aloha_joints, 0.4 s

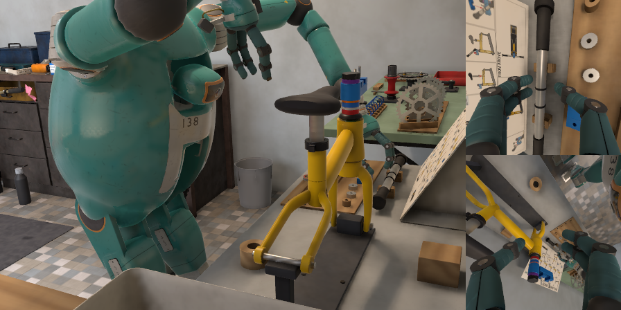R joints 102 54 -46 132 104 -95 -41, 319 -50 391, 16 22 -96, -81 59 0, 58, tips 0 -38 145, 12 37 147, -12 37 147. L joints 82 89 -111 106 -116 13 -127, 470 385 67, 46 -23 -86, -88 -2 -47, 34, tips 0 26 146, 12 -25 147, -12 -25 147. Torso joints 461. Base. Camera 743 -920 522, -47 83 -30, 88 47 -6
[1.426, 1.549, -1.930, 1.854, -2.026, 0.227, -2.209, 0.27, 0.000, 0.026, 0.146, 0.012, -0.025, 0.147, -0.012, -0.025, 0.147, 1.779, 0.940, -0.809, 2.300, 1.808, -1.664, -0.712, 0.46, 0.000, -0.038, 0.145, 0.012, 0.037, 0.147, -0.012, 0.037, 0.147, 0.461, 0.000, 0.000, 0.000]

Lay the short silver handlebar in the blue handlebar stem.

[1.415, 1.506, -1.935, 1.801, -2.008, 0.207, -2.218, 0.27, 0.000, 0.026, 0.146, 0.012, -0.025, 0.147, -0.012, -0.025, 0.147, 1.778, 0.940, -0.809, 2.299, 1.807, -1.663, -0.713, 0.46, 0.000, -0.037, 0.145, 0.012, 0.037, 0.147, -0.012, 0.037, 0.147, 0.461, 0.000, 0.000, 0.000]
